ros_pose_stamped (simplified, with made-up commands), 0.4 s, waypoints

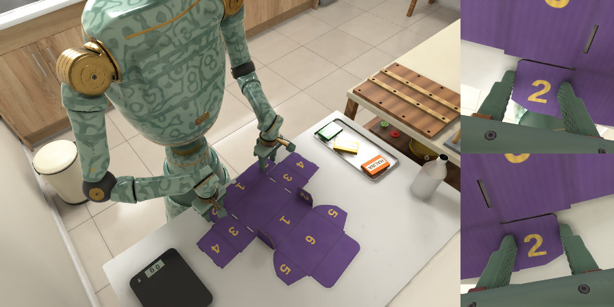R 296 -134 14, 0 6 -100, -2 -100 -6, 51. L 297 150 14, 0 -4 -100, -1 -100 4, 51. Base. Camera 768 -446 1001, -48 42 -77, 72 69 -7
right_pose: {position: {x: 0.2955, y: -0.1336, z: 0.0145}, orientation: {x: -1.000, y: 0.008, z: 0.002, w: 0.029}}
right_gripper: {position: 0.0513}
left_pose: {position: {x: 0.2975, y: 0.1503, z: 0.0138}, orientation: {x: 1.000, y: -0.003, z: -0.002, w: 0.022}}
left_gripper: {position: 0.0510}
base: {forward: 0.0000, left: 0.0000, turn_left: 0.000}

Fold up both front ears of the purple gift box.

right_pose: {position: {x: 0.2957, y: -0.1271, z: 0.0266}, orientation: {x: -0.999, y: 0.008, z: 0.002, w: 0.038}}
right_gripper: {position: 0.0497}
left_pose: {position: {x: 0.2977, y: 0.1433, z: 0.0244}, orientation: {x: 0.999, y: -0.004, z: -0.003, w: 0.032}}
left_gripper: {position: 0.0502}
base: {forward: -0.0001, left: -0.0001, turn_left: -0.001}
